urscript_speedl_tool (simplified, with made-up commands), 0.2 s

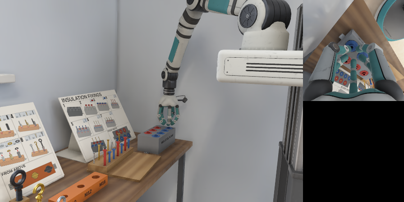R 96 318 1319, 0 100 0, -53 0 -85, 30, tips 0 -24 146, 22 -7 146, 13 18 146, -14 19 146, -22 -7 146. Base. Camera 432, 0 15 99, 100 -3 0

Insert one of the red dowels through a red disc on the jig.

speedl(in_tool([-0.035, 0.188, -0.050, 0.00, 0.00, 0.02]), a=5)
rq_move(207)
set_thumb([0.000, -0.017, 0.008])
set_index([0.023, -0.008, 0.011])
set_middle([0.016, 0.020, 0.012])
set_ring([-0.016, 0.020, 0.012])
set_little([-0.023, -0.010, 0.012])
set_base([0.000, 0.000, 0.00])
